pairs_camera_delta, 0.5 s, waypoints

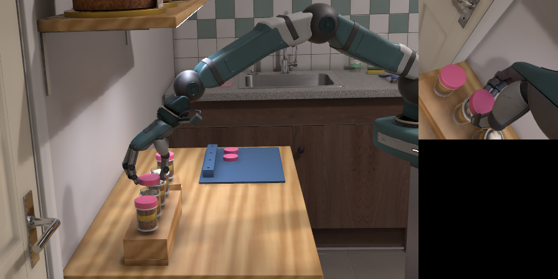R -144 89 1481, 4 96 26, -96 11 -25, 47, tips 15 16 124, 22 77 125, 4 77 125. Base. Camera 643, -3 -96 -26

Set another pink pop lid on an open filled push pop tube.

position x=+0 y=+13 z=+3 grip=-15 thumb thumb_x=+1 thumb_y=+8 thumb_z=-1 index index_x=+0 index_y=-6 index_z=-1 middle middle_x=+0 middle_y=-2 middle_z=-1 | base forward=+0 left=+0 turn_left=+0.0
